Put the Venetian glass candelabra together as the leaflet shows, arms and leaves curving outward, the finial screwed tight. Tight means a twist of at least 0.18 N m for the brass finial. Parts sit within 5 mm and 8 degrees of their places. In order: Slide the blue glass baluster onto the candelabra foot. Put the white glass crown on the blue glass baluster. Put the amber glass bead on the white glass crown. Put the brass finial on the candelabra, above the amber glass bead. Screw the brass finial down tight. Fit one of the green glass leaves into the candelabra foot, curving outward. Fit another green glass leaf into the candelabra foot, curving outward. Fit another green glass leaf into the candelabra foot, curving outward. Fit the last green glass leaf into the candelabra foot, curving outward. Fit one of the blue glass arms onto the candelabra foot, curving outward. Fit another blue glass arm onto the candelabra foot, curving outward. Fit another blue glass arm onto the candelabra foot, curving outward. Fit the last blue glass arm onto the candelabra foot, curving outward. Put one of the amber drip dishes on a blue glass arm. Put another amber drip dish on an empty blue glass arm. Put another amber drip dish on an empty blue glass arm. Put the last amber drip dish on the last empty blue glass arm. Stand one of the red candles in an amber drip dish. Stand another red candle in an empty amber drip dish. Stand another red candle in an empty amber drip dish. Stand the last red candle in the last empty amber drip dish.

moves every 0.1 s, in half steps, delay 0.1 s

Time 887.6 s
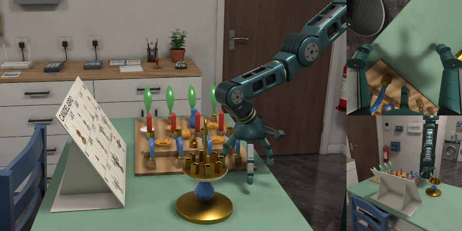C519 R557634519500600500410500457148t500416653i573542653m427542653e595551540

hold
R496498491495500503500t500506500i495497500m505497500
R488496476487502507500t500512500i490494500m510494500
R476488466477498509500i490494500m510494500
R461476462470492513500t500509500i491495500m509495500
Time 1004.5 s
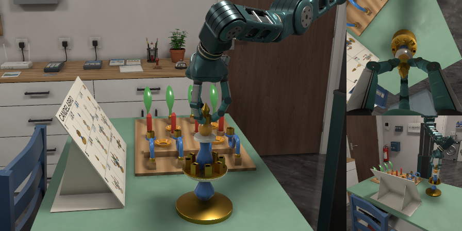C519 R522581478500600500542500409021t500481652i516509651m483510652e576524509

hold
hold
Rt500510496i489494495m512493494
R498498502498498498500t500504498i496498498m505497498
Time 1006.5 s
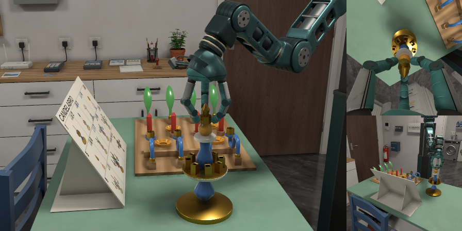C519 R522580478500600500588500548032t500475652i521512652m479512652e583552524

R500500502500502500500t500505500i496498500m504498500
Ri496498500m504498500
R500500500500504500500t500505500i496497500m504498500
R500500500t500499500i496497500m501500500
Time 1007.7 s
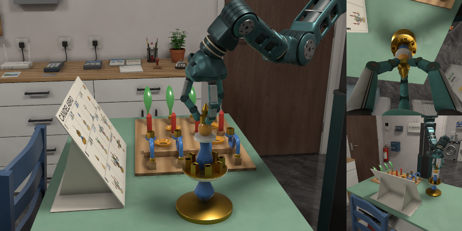C519 R522581478501600500594499465021t500481652i516509652m483510652e583546517

R498498500500598500500
R498498500500584500500m515491492
R498498500500570500500t500512495m515490492
R498498500500544500500
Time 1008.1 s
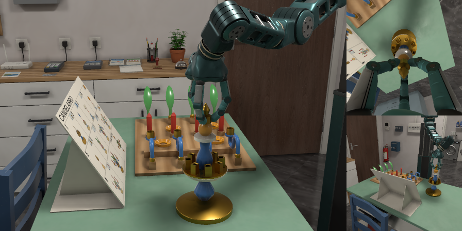C519 R522581478500600500552500415021t500481652i516509652m483510652e578531510

R498498502500518500500
hold
hold
Rt500509496i489493494m512493494
R498498502500498500500t500503499i496498498m504497498
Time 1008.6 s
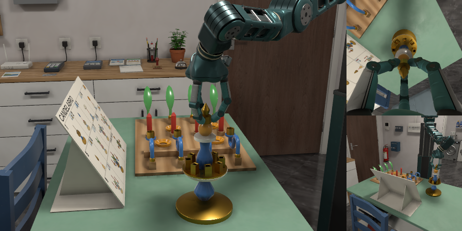C519 R522581478500600500540500408021t500481652i516509652m483510652e576523509

R498498500500496500500t500499500i501500500m499500500
R498498500500490500500t500499500
R498500500498466498500t500498500i501501500m499501500
R498500500498440498500t500498500i501501500m498501500
R500500502500420500500t500497500i502501500
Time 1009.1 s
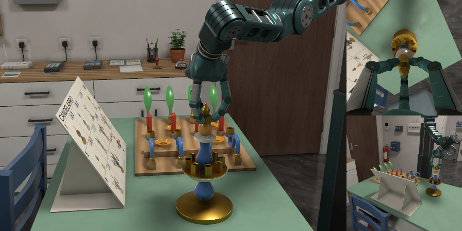C519 R522580478500600500549500413025t500479652i518511653m482510652e577526509

R502500500500404500500t500498500i501501499m498501500
R502502500500392500500
R500502502500386500500i501501500m499501500
R500500502498384502500t500499500
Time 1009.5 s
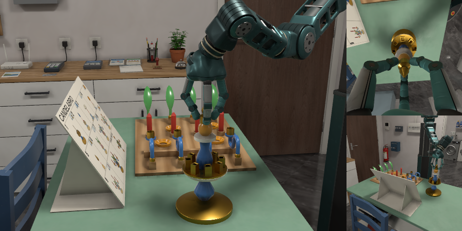C519 R522580478501600500592499460030t500476652i520511652m480512652e582543515

R498500502498384500500
R498500502500394500500i501501500
R498500502500434500500
hold
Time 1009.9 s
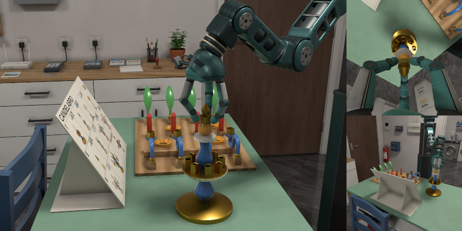C519 R522580478500600501593499538032t500476652i521512652m479512652e583552523

hold
hold
Rt500503500i498499500m503498500
R500500500500502500500t500505500i496498500m504497500
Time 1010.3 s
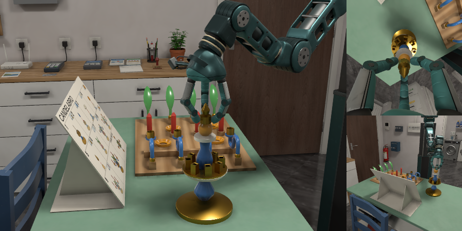C519 R522580478500600500588500548032t500475652i521512652m479512652e583552524

hold
R500500500500502500500t500505500i496498500m505497500
R500500500500504500500t500499500i496498500m501500500
R500500500500510500500t500503499i497498499m504497498
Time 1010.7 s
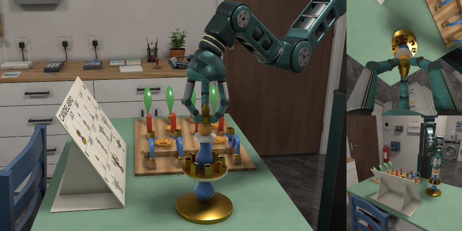C519 R522580478500600500588500547025t500480653i518511652m482510653e583552524

R500502500500546500500t500510495i488493494m513492493
R500502500500588500500t500517492i482489489m520488488
R500500500500612500500t500513494i485492492m517490491
R500500500502614500500t500515493i484491491m518489489
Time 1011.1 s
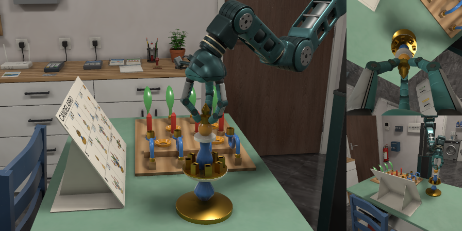C519 R522581478501600500599499517021t500481652i516509652m484510652e584551521

R500498500502614500500t500516492i483490490m520488488
R498498500500612500500t500518491i480489488m522487486
R498498500500600502500
R498498500502584502500
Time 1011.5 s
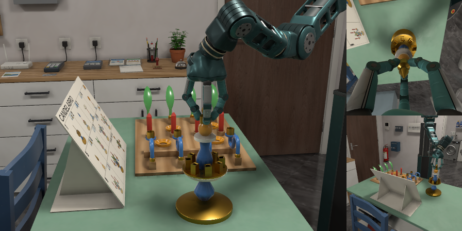C519 R522581478501600499580499441021t500481652i516509651m484509652e581539513

R498498500502572500500
R498498502500548500500
hold
hold
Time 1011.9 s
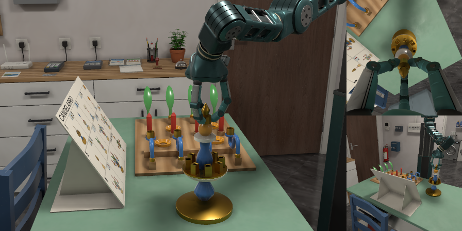C519 R522581478500600500542500409020t500481652i516509651m484509652e576523509

hold
Rt500510496i489493494m512492494
Rt500501500i499499500m501499500
R498498502500496498500t500499500i501500500m499500500
R498498502500490498500t500499500i501501500m499501500
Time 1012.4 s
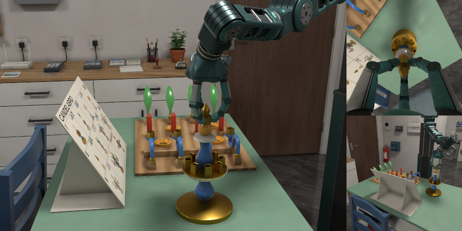C519 R522581478500600500540500408023t500480652i517510652m483510653e576523509

R498500500498466500500t500498499i501501499m499501499
R500502500498440500500t500497499i501501499m499501499
R502502502500420500500
R502500502500404500500t500499500i501500499
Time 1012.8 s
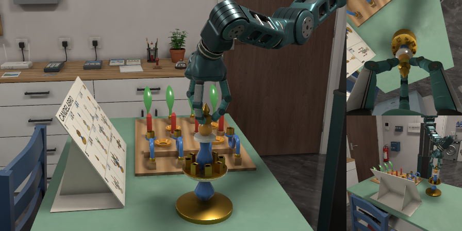C519 R522580478500600500565499424027t500477652i519511652m482511652e578531511

R500502500500392500500i501501500m498501500
R500502502500386502500t500500501
R500500502500384502500t500499501i501501501
R500500502498384500500
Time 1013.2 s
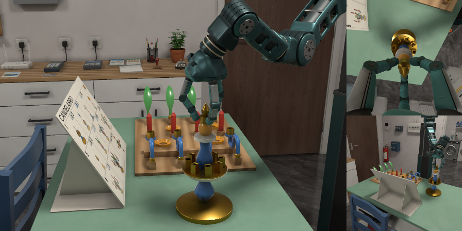C519 R522581478500600500599500490030t500477652i520511651m480512652e583546517

R498500502498394500500i501501501m499501501
R498500502498434500500t500499500
R498500500
hold
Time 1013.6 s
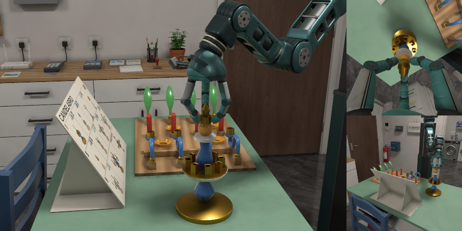C519 R522580478500600500588500548032t500476652i521512652m479512653e583552524

R500500500500500500500
R502500500
hold
hold
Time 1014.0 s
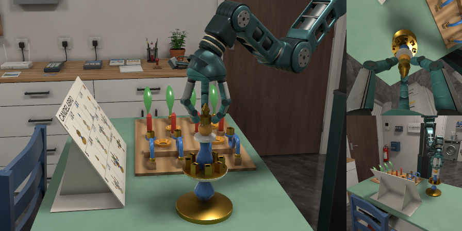C519 R522580478500600500588500548033t500475652i521512652m478512653e583552525

Rm501499500
Rt500505500i496498500m505497500
R500500500502502500500
Rt500505500i496498500m505497500
R500500500500504500500t500505500i496497500m505497500
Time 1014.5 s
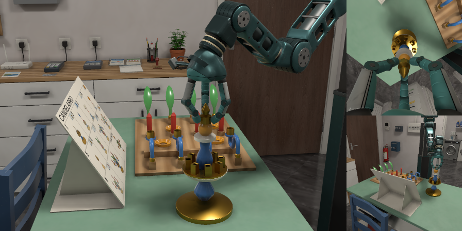C519 R522581478500600500588500548026t500479652i519511652m482511653e583552524

Rt500503499i496498499m505497498
R500500500500510500500t500510495i487493493m513492492
R500500500500546500500t500516491i480488487m521488486
R500500500500588500500t500518491i478487486m523487485
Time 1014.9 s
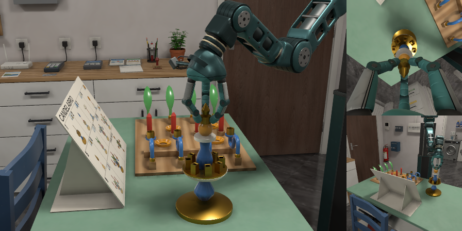C519 R522581478500600500590500544023t500480653i517510653m483510653e583552524

R500498500500610500500t500518491
R500498500500614500500
R500498500500616500500
R498498500502614500500
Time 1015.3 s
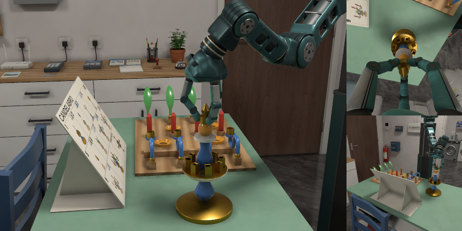C519 R522581478500600500597499477020t500481652i516509652m484509652e583547517

R498498500502600500500
R498498500500584500500
R498498500500572500500
R498498502500548500500
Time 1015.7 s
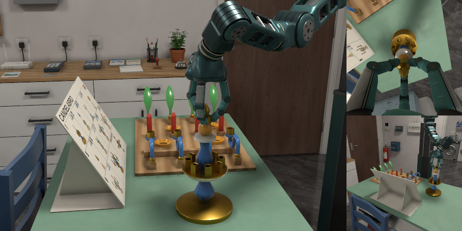C519 R522581478500600500559500419020t500481652i516509652m484509652e579531510

hold
hold
hold
Rt500510496i488493494m512492494
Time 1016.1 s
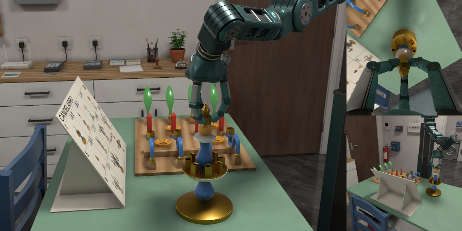C519 R522581478500600500540500409020t500481652i516509652m484509652e576523509

Rt500501500i499499500m501499500
R498498502500498500500t500499500i501500500m499500500
R498498502500492500500t500499500i501501500m499501500
R500500502500466500500t500498499i501501499m499501499
R500500502500440500500t500497499i501501499m498501499
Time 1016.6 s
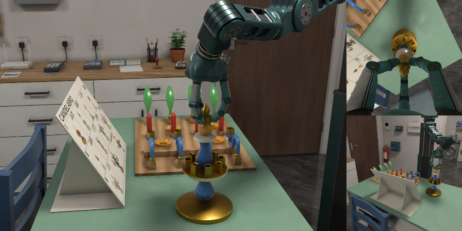C519 R522580478500600500542500409025t500479652i518511653m482510653e576523509

R502502502500420500500t500497500i501501499
R502500500500404500500
R502502500500392500500m498501500
R500500502500386500500i501501500
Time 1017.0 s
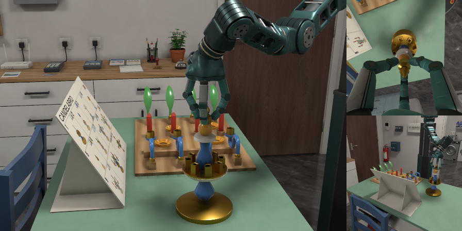C519 R522580478501600500582500443029t500476652i520511652m481511652e581539513

R498500502500384500500
R498500502498384500500t500499500
R498500502498396500500i501501501
R498500502498436500500
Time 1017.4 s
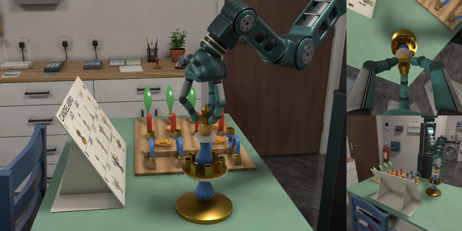C519 R522580478501600500598499521031t500476652i521512652m479512652e584550521

R500500500500474500500
R500502500500496500500
hold
Rt500503500i497498500m502499500
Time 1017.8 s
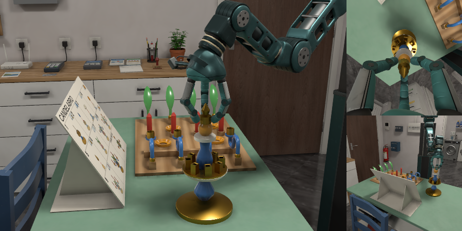C519 R522580478500600500588500548033t500475652i522513653m479512652e583552524

Rt500505500i495497500m503498500
R500500502500502500500
Rt500505500i495497500m504498500
R502500500500504500500t500505500i495497500m501499500
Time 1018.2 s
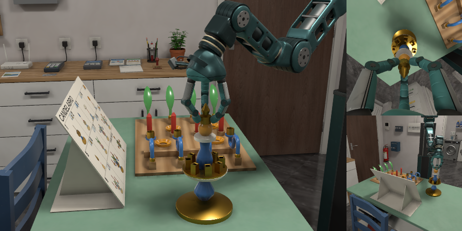C519 R522581478500600500588500547026t500479652i518510653m481511652e583552524

Rt500501500i498499499
R500500500500512500500t500508496i489494494m510494495
R502502500500550498500t500513493i482490489m518490490
R502500500500590498500i484491490m516491491
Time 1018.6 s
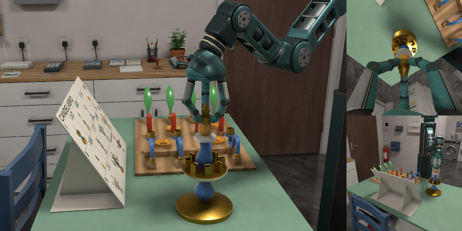C519 R522580478500600500590500544023t500480653i517510653m482510652e583552524

R500500498502612500500i485492492
R498498498502616502500t500515493i485491492m515491492
R500500500502618500500t500516492i481489489m517490490
R502498498500614500500t500516492i480488487m520488488
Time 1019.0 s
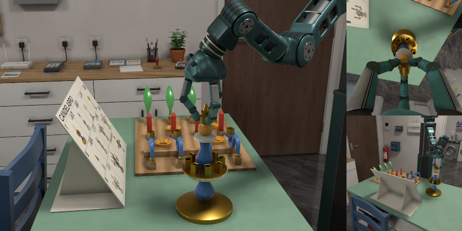C519 R522581478501600500597499475021t500481652i516509652m483510651e583546517

R499498496500598502500i479488487m522487487
R498500498502584500500
R498498500500574500500t500518491i480488488m520488488
R500498502500548500500
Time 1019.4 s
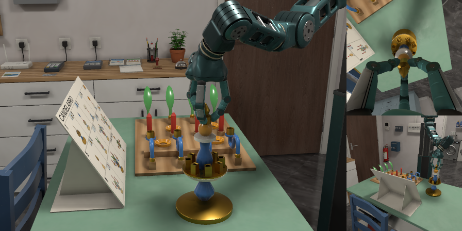C519 R522581478500600500559500419021t500481652i516509652m484509651e579531510

R502498502500520500500
Rt500516492i477487486
hold
hold
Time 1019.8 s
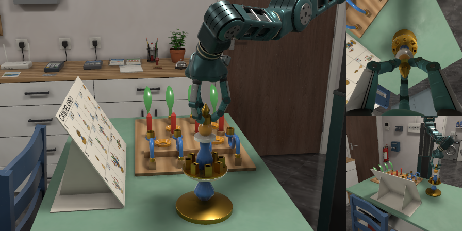C519 R522581479500600500541500409020t500482651i516509652m483510652e576523509

R500500498
Rt500508496i488493494m511493494
R500500498500500500500t500499500i499500500m501500500
Ri501500500m499500500
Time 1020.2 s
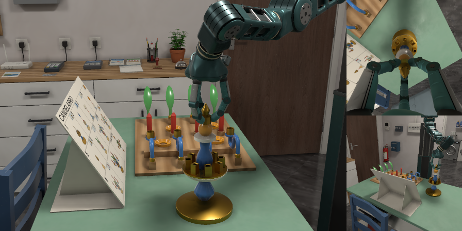C519 R522581479500600500540500409021t500482651i516509652m483510652e576523509

R500500498t500498500i501501500m499501500
Rt500498500i501501500m499501500
Rt500498500i502501500m498501500
Rt500491500i509505499m493504500
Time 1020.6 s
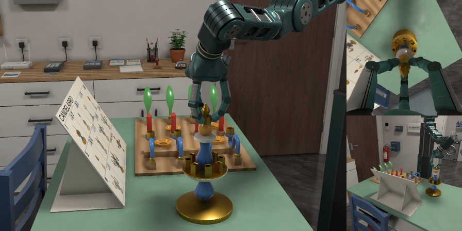C519 R522580478500600500540500409026t500479652i518510653m481511652e576523509

Rt500490500i510506499m493504500
R500490500500496500500i508504500m494504500
R500470500500488500500
R498450502500480500500
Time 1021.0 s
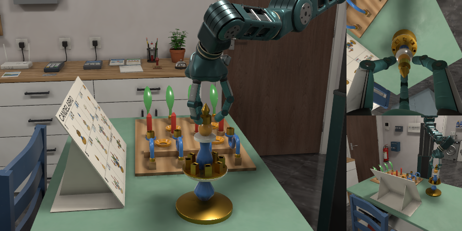C519 R522580478500600500541500409043t500470652i527515652m475515652e576523509

R497438505500474500500
R481448523497480497500
R457472557493492489500
R438496581489500486500
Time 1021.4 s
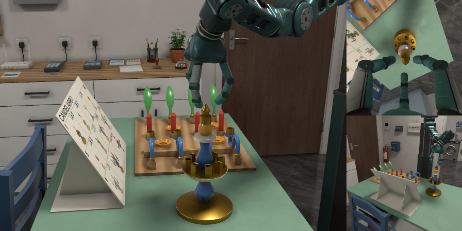C519 R521569480501600499554499416046t500469652i528516652m473515652e576526510

R432512591487502487500
R435524593485502489500
R439528594484502491500
R445528592482502494500
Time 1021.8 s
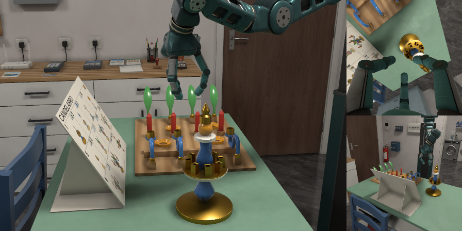C519 R508570497510599491553487416046t500469652i528516652m473515652e566526522

R449528593483502496500
R452532595481504498500
R452532599482504500500
R455532600480504500500
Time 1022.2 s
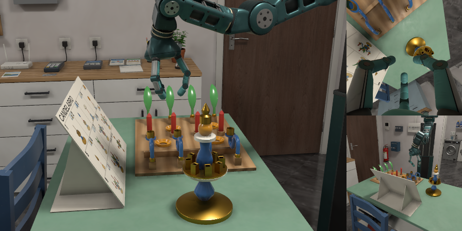C519 R498577516514597478551474418046t500469652i528516652m473515652e559528538

R459534599480506502500
R463536601480508504500
R467536600481508506500
R471536599479508509500
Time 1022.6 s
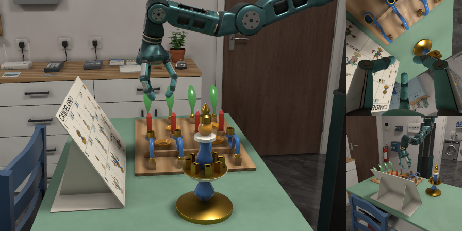C519 R489584536511593464548463421046t500469652i528516652m473515652e556530554

R473538598480508511500
R475536588484508512500
R479532570488508511500
R487524544494506508500
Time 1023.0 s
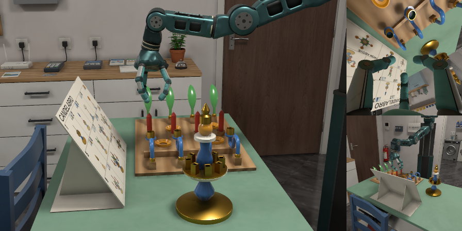C519 R483591555504587451547455424046t500469652i528516652m473515652e555532569

R496512517
R498502502
R500500498
hold
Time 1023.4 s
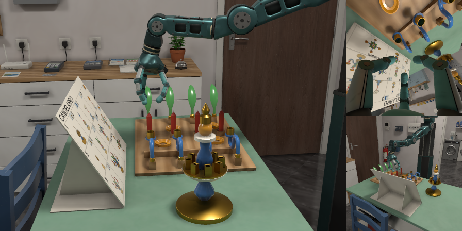C519 R481594561499586448546454424046t500469652i528516652m473515652e556532573

B500500496
B501500485
B501500468
R498500502 B502500452
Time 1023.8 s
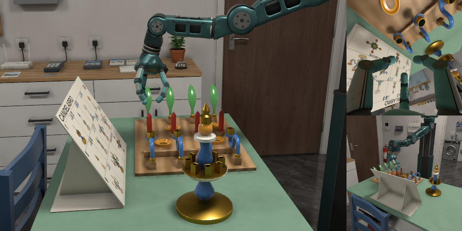C519 R481594563499586449545455423046t500469652i528516652m473515652e556532574

R499500504 B503500440
R499498506 B504500431
R501500504 B503500426
R500500502 B503500427
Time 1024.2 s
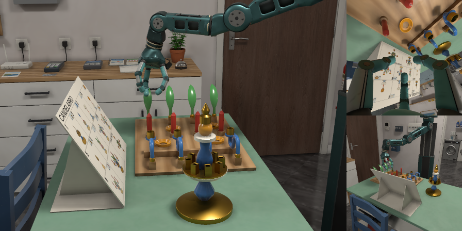C519 R480594590491586450533455417046t500469652i528516652m473515652e555532589

R502500500500502502500 B503500432
B503500441
R502500498500500500500 B502500453
B501500469
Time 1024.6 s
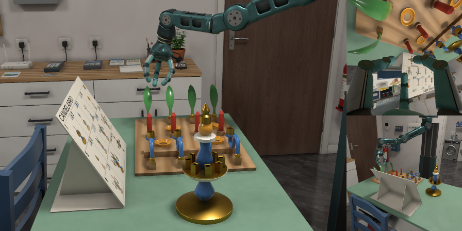C519 R485594623480586453515455412046t500469652i528516652m473515652e559533606

R499500496 B501500485
R497500495
hold
hold
